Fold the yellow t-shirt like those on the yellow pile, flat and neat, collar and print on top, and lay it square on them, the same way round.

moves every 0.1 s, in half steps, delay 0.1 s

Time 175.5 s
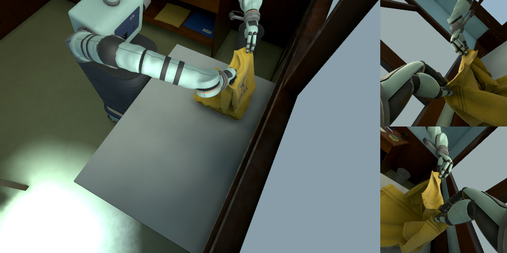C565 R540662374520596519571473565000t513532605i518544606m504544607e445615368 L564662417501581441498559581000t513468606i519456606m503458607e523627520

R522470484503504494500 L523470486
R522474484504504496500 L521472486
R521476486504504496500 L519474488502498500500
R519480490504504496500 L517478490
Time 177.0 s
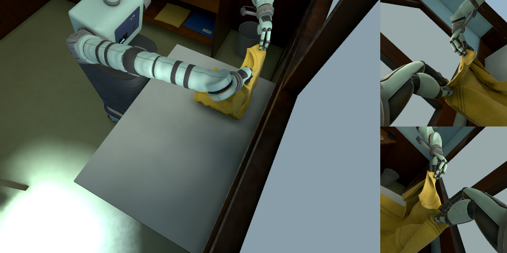C565 R550653368526594522572466560000t513532605i518545606m504544607e458631373 L573653411502581441497559581000t513468606i519456606m503458607e523626508

R492496505502508498500 L496494504500496500500
R491492507502510496500 L495490507500494500500
R493490509502514496500 L495490507500492500500
R493490511502518496500 L497490506500490500500
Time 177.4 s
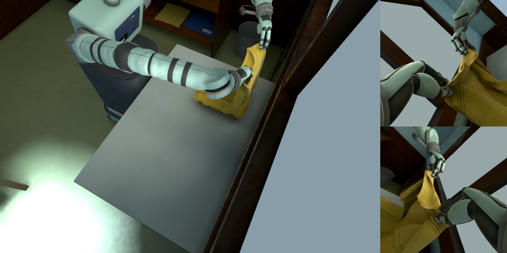C565 R550652369529593521575464556000t513532605i518545606m504544607e454624371 L573653412504581442494559581000t513468606i519456606m503458607e522625509

R495490511501520494500 L497490506500490500500
R495490509501522494500 L497488506500490498500
R497490508503522494500 L497488506500488498500
R497488508503522494500 L497488508500488500500
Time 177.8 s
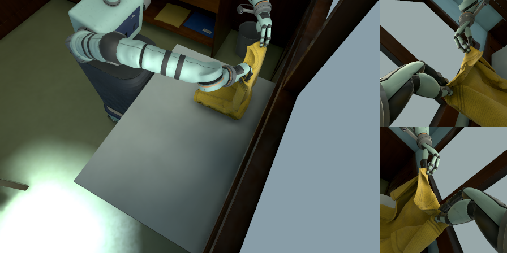C565 R550651371536592518581460543000t512532605i518545606m504545607e447614370 L574651413509581442488559580000t513468606i519456606m503457607e521622512

R497488508501520494500 L497488508500488500500
R497488508501520494500 L497488506500488500500
R497490510501522494500 L497488506500490500500
R497490510501522494500 L497488506500490500500
